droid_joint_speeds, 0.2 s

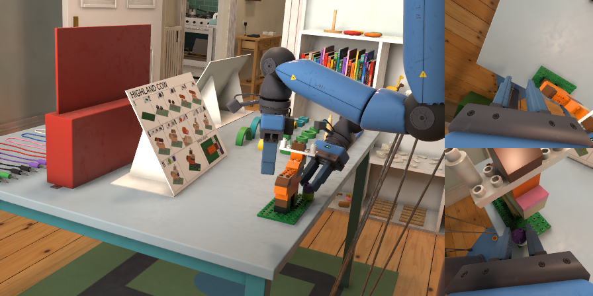R joints 3 -26 95 50 -62 87, 294 -75 51, 27 66 -70, 93 -37 0, 31. L joints -9 -17 122 0 -105 -149, 320 180 162, 0 0 -100, 38 -93 0, 33. Torso joints 773. Base. Camera -66 1207 520, 42 -86 -29, -89 -46 7

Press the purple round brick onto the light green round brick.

[-0.02, -0.03, 0.08, -0.03, -0.01, 0.04, 0.69, 0.00, -0.01, 0.01, 0.00, 0.00, 0.00, 0.65, 0.000, 0.000, 0.000, 0.00]
